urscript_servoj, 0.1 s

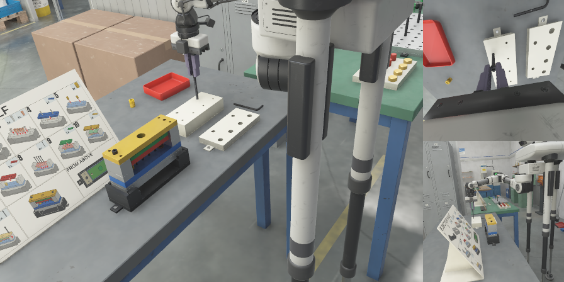R joints 78 103 -94 108 -79 82 -62, 677 -195 140, 0 0 -100, -100 -1 0, 12. Torso joints 669. Base. Camera -157 702 698, 55 -62 -56, -79 -61 -10
servoj([1.3602, 1.7946, -1.6459, 1.8829, -1.3748, 1.4344, -1.0807])
rq_move(228)
set_torso([0.669])
set_base([0.000, 0.000, 0.0000])

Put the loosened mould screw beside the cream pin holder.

servoj([1.3592, 1.7880, -1.6546, 1.8847, -1.3838, 1.4275, -1.0785])
rq_move(255)
